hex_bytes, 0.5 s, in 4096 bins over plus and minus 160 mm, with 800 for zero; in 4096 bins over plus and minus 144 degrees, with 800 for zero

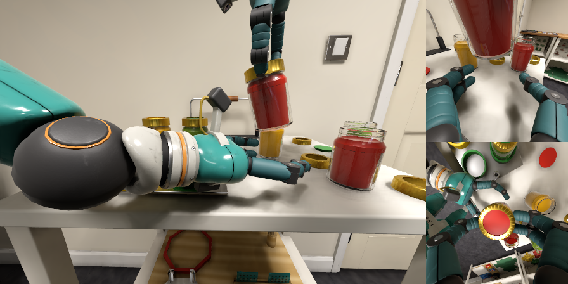R 78 -45 238, 0 100 0, 42 0 91, 48, tips 0 -34 135, 12 31 132, -12 30 130. L 97 81 225, 85 16 50, 50 1 -87, 78, tips 0 48 145, 12 -47 147, -12 -47 147. Base. Camera 928, 0 25 97, 100 0 0

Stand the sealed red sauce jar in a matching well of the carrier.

DA670868B8008007C3BD68008237D68007E37ED8007E77F5800800800800800800608800800800800800800800800800800800800
